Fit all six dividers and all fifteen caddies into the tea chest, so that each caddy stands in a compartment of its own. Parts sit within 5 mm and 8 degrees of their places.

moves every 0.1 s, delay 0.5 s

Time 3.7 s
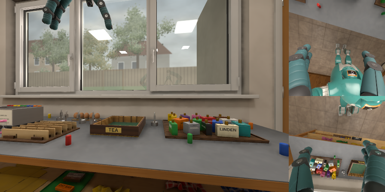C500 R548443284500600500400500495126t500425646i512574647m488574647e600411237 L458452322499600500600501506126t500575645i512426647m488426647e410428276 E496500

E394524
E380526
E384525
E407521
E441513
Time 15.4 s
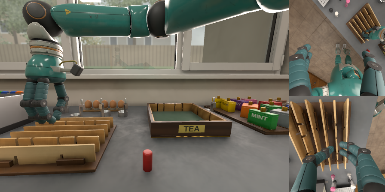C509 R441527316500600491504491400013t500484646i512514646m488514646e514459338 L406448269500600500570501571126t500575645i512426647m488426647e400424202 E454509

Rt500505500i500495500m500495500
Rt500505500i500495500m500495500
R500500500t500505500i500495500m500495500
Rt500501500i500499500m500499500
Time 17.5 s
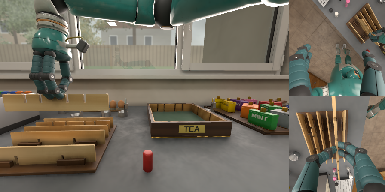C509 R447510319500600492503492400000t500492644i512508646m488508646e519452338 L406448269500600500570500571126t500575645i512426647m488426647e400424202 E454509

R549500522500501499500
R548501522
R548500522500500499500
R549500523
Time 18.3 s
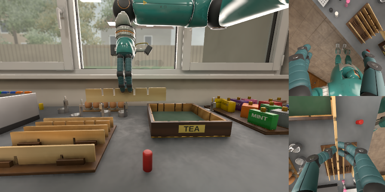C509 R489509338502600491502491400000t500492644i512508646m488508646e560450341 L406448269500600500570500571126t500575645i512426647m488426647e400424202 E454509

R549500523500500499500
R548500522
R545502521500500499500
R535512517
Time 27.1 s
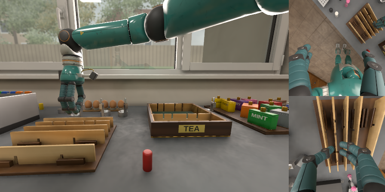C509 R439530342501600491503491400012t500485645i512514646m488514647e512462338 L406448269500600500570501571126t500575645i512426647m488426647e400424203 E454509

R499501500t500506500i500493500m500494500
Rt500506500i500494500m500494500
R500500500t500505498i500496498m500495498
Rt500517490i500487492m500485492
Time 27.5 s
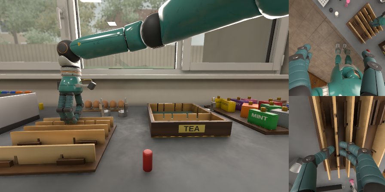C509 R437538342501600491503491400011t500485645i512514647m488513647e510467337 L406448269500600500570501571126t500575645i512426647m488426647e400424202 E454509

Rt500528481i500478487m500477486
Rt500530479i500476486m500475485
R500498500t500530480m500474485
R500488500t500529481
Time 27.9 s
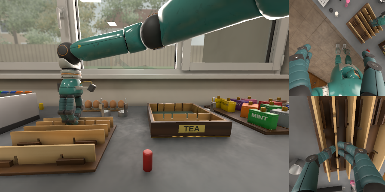C509 R437539342501600491503491400002t500490646i512509648m488508648e510467337 L406448269500600500570501571126t500575645i512426647m488426647e400424202 E454509

R500475500i500476487
R501461500
R504453501
R511449504
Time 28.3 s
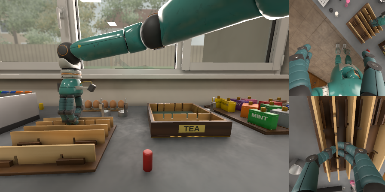C509 R437539342501600491503491400000t500492645i512507646m488507647e510467337 L406448269500600500570501571126t500575645i512426647m488426647e400424202 E454509

R521456508500499500500
R530470513500494500500
R534485515500488500500
R530496513500483499500
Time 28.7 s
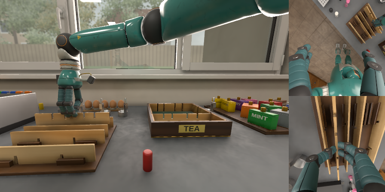C509 R437527342500600491503491400000t500492644i512507646m488507647e512460337 L406448269500600500570501571126t500575645i512426647m488426647e400424202 E454509

R524500510500481499500
R520500508500480499500
R519500509500481500500
R519500509500481500500
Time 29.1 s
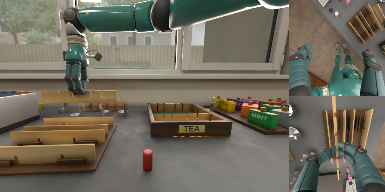C509 R445511346500600492507492401000t500492644i512507646m488507647e519454339 L406448269500600500570500571126t500575645i512426647m488426647e400424203 E454509

R519500508500481499500
R519500508500480499500e515496501
R519500508500480500500
R519500508500481500500
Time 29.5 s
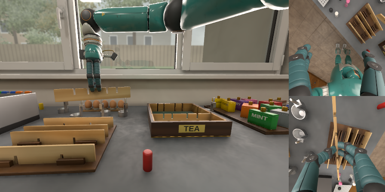C509 R457510350503600492533492406000t500492644i512507646m488507647e529453341 L406448269500600500570500571126t500575645i512426647m488426647e400424202 E454509

R520501508500481499500
R519500508500481500500
R519500508500480500500
R519500508501480500500
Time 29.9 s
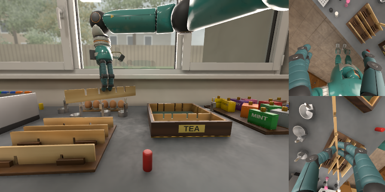C509 R465510354506600493558491419000t500492644i512507646m488507647e535453342 L406448269500600500570500571126t500575645i512426647m488426647e400424202 E454509

R519500508501481500500
R520500508500481500500
R519500508500481500500
R519500508500481500500
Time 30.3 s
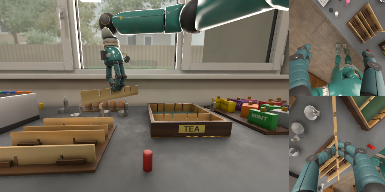C509 R473510357508600495579491439000t500492644i512507646m488507647e542453343 L406449269500600500570500571126t500575645i512426647m488426647e400424202 E454509

R519500508500480500500
R519500508501480500500
R519500508501481500500
R519500508500481499500
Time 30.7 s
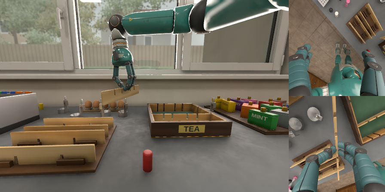C509 R482510361508600498593492465000t500492644i512507646m488507647e550453343 L406448269500600500570500571126t500575645i512426647m488426647e400424202 E454509

R519500508500480500500
R519500508500480500500
R520500508501481500500
R520499508501481500500
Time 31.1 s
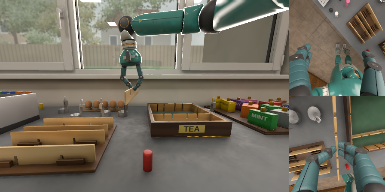C509 R490510364508600501599492493000t500492644i512507646m488507647e557453342 L406448269500600500570500571126t500575645i512426647m488426647e400424202 E454509

R520499508500480500500
R519500508500481500500
R519501508500481500500
R519500508500480500500
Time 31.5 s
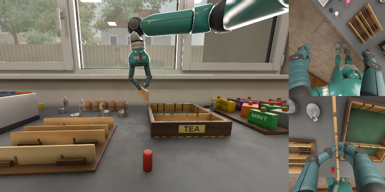C509 R498511368508600504597491522000t500492644i512507646m488507647e565453340 L406448269500600500570500571126t500575645i512426647m488426647e400424202 E454509

R519500508500480500500
R519500508501480501500
R520500508501480501500
R520500509500481500500t500528482m500473484
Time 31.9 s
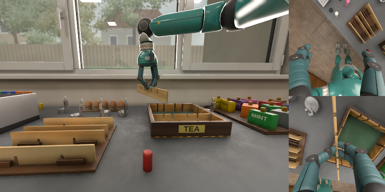C509 R507510371506600507587491549000t500492644i512507646m488507647e572453338 L406448269500600500570500571126t500575645i512426647m488426647e400424202 E454509

R520500509500481500500
R520500509500480500500
R520500508500480500500
R519499508500480500500
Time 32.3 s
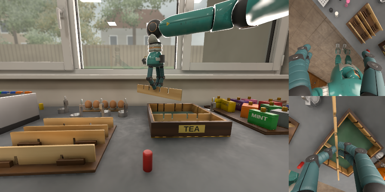C509 R516510375503600509567491574000t500492644i512507646m488507647e581452334 L406448269500600500570500571126t500575645i512426647m488426647e400424202 E454509

R519500508501481500500
R521500509501481500500
R523502509500481501500
R523511510500483501500
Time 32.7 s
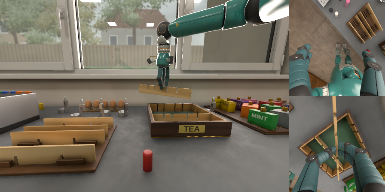C509 R524511378501600509546491588000t500492644i512507646m488507646e586451331 L406448269500600500570500571126t500575645i512426647m488426647e400424202 E454509

R522520510500487500500
R515525507500493500500
R507524503
R501515501
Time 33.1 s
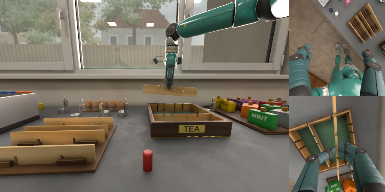C509 R532510382498599510519491598000t500492644i512507646m488507646e591450328 L406448269500600500570500571126t500575645i512426647m488426647e400424202 E454509

hold
hold
hold
R500500500
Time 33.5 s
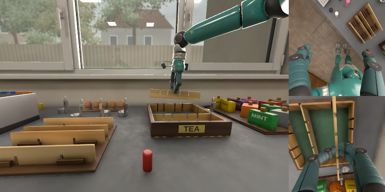C509 R541518386495600508500491600000t500492644i512507646m488507646e593450325 L406448269500600500570500571126t500575645i512426647m488426647e400424202 E454509

hold
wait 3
R498504498501499499500
R497508497501498499500
R498509498501499499500
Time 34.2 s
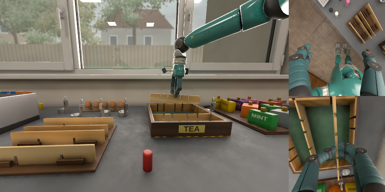C509 R541522386495600509500491600000t500492644i512507646m488507646e593450326 L406448269500600500570501571126t500575645i512426647m488426647e400424202 E454509

R500507499
R500506499
R500506500
R501505500
R502504500500500499500
R501503500500500498500
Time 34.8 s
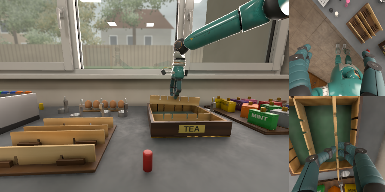C509 R541525385496599510498490599000t500492644i512507646m488507646e593450326 L406448269500600500570501571126t500575645i512426647m488426647e400424202 E454509

R499504500500500498500
R499507500500500498500
R499509500500500498500
R500511500500500498500
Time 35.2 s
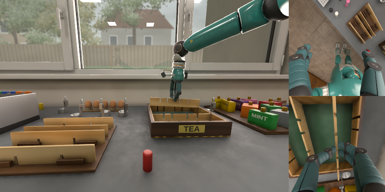C509 R541527385496599510498490599000t500492644i512507646m488507646e593451326 L406448269500600500570501571126t500575645i512426647m488426647e400424202 E454509

R500513500
R500515500
R501516500
R501514500
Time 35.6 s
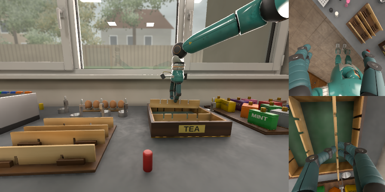C509 R541529385499599510498490599000t500492644i512507646m488507646e592451327 L406448269500600500570501571126t500575645i512426647m488426647e400424202 E454509

R501511500t500522488i500482491m500479488
R501506500t500508497i500494498m500492497
Rt500499500i500501500m500501500
Rt500498500i500502500m500502500
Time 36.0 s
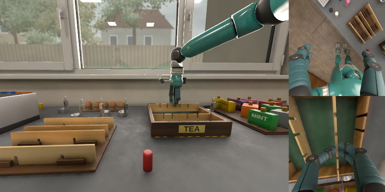C509 R540535385501599510498490599000t500492644i512507646m488507646e590453329 L406448269500600500570501571126t500575645i512426647m488426647e400424202 E454509

Rt500497499i500503499m500503499
Rt500497499i500504499m500503499
Rt500497500i500503500m500503500
Ri500503500m500504500
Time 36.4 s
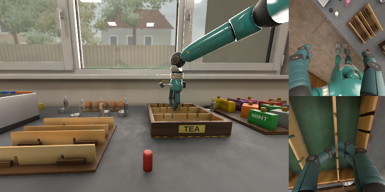C509 R541539385501599510498490599000t500491645i512508646m488507647e590454330 L406449269500600500570501571126t500575645i512426647m488426647e400424202 E454509

hold
Rt500499500i500502500m500502500
Rt500499500
hold
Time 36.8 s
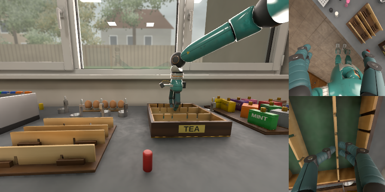C509 R541539385501599510498490599006t500488645i512511646m488511646e590454329 L406448269500600500570501571126t500575645i512426647m488426647e400424202 E454509

Rt500499501
R500498500
R500490500
R499479500
R496466498
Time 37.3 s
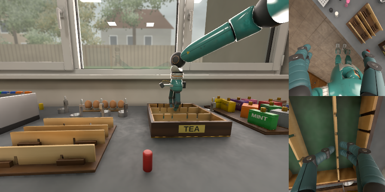C509 R541539385501599510498490599012t500485645i512514646m488514646e590454329 L406448269500600500570501571126t500575645i512426647m488426647e400424202 E454509

R491459494
R479464487
R467474481
R459487476
R455496474
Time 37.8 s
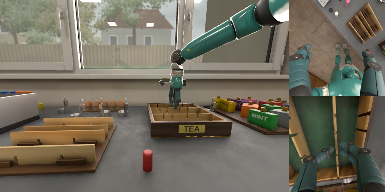C509 R540534385501599510498490599013t500485646i512515646m488514646e590453329 L406448269500600500570501571126t500575645i512426647m488426647e400424202 E454509

R454500474
R454500474e474504515
R453500473499499500500e471503515
R454499473e468505515
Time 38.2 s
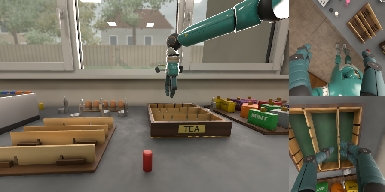C509 R530519379501599510498490599013t500485646i512515646m488514646e588451330 L406448269500600500570501571126t500575645i512426647m488426647e400424202 E454509

R455501473
R454500474
R454500474
R454500474
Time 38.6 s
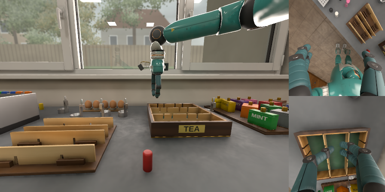C509 R510518368501599510498490599013t500485646i512515646m488514646e577454336 L406448269500600500570501571126t500575645i512426647m488426647e400424202 E454509

R454499474
R454499473500500501500
R454500473e453501500
R453500473
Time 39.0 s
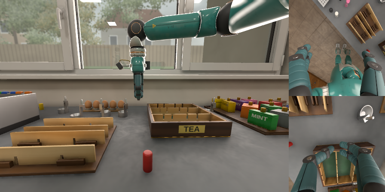C509 R492518358501600510497490600013t500485646i512515646m488514646e566456341 L406449269500600500570501571126t500575645i512426647m488426647e400424202 E454509

R453500473
R454501473
R454500474
R455500474
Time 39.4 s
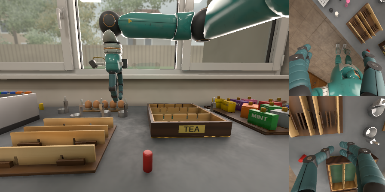C509 R472518346500600509497491600013t500485646i512515646m488514646e547459344 L406449269500600500570501571126t500575645i512426647m488426647e400424202 E454509

R461505478
R468512482499499501500
R480518489
R491520495
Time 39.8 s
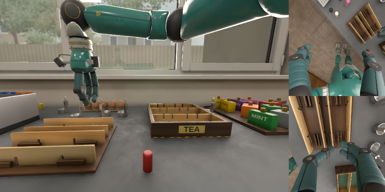C509 R452519335500600509497491600013t500485646i512515646m488514646e526461342 L406449269500600499570501571126t500575645i512426647m488426647e400425202 E454509

R498514499
hold
hold
hold
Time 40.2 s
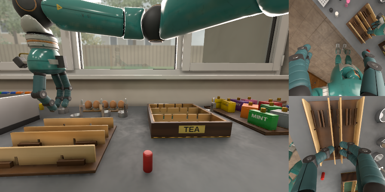C509 R435521325500600509497491600013t500485646i512515646m488514646e509463336 L406449269500600500570501571126t500575645i512426647m488426647e400425202 E454509

hold
hold
hold
R503510499
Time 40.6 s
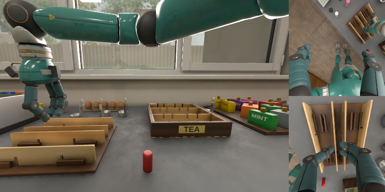C509 R433527324500600508497492600013t500485646i512515646m488514646e506466335 L406449269500600500570501571126t500575645i512426647m488426647e400425202 E454509

R505519499
R506524499
R505522499500501500500
R503518499
R501514500t500505500i500497501m500497501
R500509500t500506500i500496501m500496501
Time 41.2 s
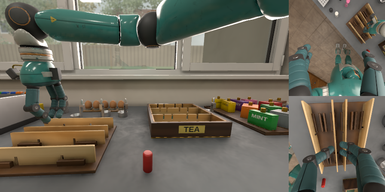C509 R434529324500600508497492600013t500485646i512515646m488514646e507467335 L406449269500600500570500571126t500575645i512426647m488426647e400425202 E454509

Rt500506500i500496500m500495500
Rt500506500i500494500m500494500
R500500500t500505500i500494500m500494500
Rt500501499i500497499m500499499
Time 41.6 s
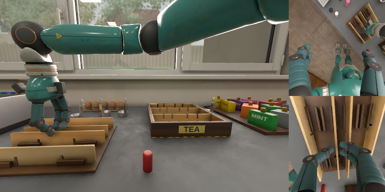C509 R435538323500600508497492600013t500485646i512515646m488514646e508471336 L406449269500600500570501571126t500575645i512426647m488426647e400425202 E454509

Rt500513493i500491495m500490495
Rt500525485i500482491m500481490
Rt500533478i500476487m500474486
R500498500t500531479i500476487
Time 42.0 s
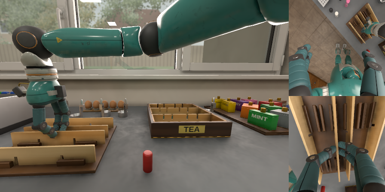C509 R435539323500600508497492600002t500491646i512510647m488510648e508473336 L406449269500600500570501571126t500575645i512426647m488426647e400425202 E454509

R500488500m500474486
R500476500
R501462500
R502453501e503472500
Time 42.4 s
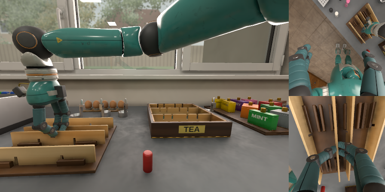C509 R435540323500600508497492600000t500493645i512509646m488509647e508473336 L406449269500600500570501571126t500575645i512426647m488426647e400425202 E454509

R511450505
R521455510
R532469517500505500500
R540486521500511500500
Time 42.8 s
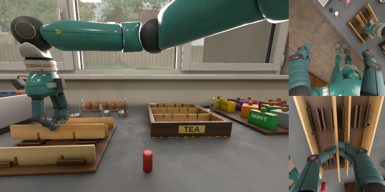C509 R436533323500600508497492600000t500493645i512509646m488509647e508470336 L406449269500600500570501571126t500575645i512426647m488426647e400424202 E454509

R541496521500515500500
R537499519500518500500
R534500518500519500500
R534500518500519500500
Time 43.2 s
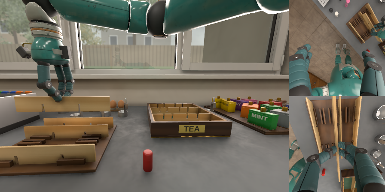C509 R441512326499600509498491600000t500493645i512509646m488509647e513459337 L406448269500600500570500571126t500575645i512426647m488426647e400424202 E454509

R534500518500519500500
R534501517500519500500
R534500517500519500500
R534500518500520500500
